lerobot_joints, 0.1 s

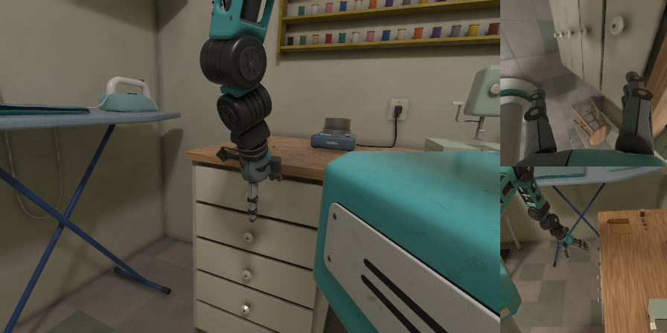R joints -30 63 109 27 -4 66, 510 122 734, 40 -30 -87, 70 -52 50, 106, tips 0 -64 122, 19 63 123, 0 63 123, -19 63 123. Camera -28 276 936, 95 -21 -24, -21 -98 4
{"j1.pos": -30.0, "j2.pos": 63.4, "j3.pos": 108.7, "j4.pos": 27.3, "j5.pos": -4.0, "j6.pos": 65.6, "grip.pos": 100, "thumb_x.pos": 0.0, "thumb_y.pos": -63.7, "thumb_z.pos": 122.1, "index_x.pos": 19.3, "index_y.pos": 63.1, "index_z.pos": 123.3, "middle_x.pos": 0.0, "middle_y.pos": 62.8, "middle_z.pos": 123.2, "ring_x.pos": -19.3, "ring_y.pos": 63.3, "ring_z.pos": 123.2}

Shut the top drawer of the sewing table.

{"done": true}
